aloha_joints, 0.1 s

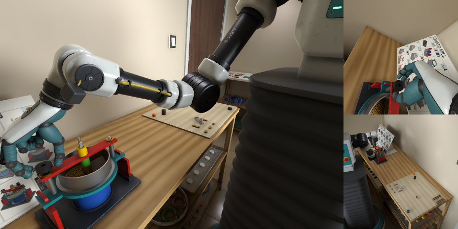R joints 24 14 87 8 -75 7, 565 -338 181, 0 -1 -100, 99 -14 0, 35, tips 15 22 124, 24 72 126, 6 72 125, -10 40 66, -22 39 59. Torso joints 455. Base. Camera 535 42 425, -59 -69 -41, -76 65 2
[0.426, 0.241, 1.524, 0.143, -1.313, 0.116, 0.37, 0.015, 0.022, 0.124, 0.024, 0.072, 0.126, 0.006, 0.072, 0.125, -0.010, 0.040, 0.066, -0.022, 0.039, 0.059, 0.455, 0.000, 0.000, 0.000]

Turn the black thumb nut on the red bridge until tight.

[0.468, 0.360, 1.475, 0.548, -1.342, -0.328, 0.37, 0.015, 0.022, 0.124, 0.024, 0.072, 0.126, 0.006, 0.072, 0.125, -0.010, 0.040, 0.065, -0.021, 0.039, 0.059, 0.455, 0.000, 0.000, 0.000]
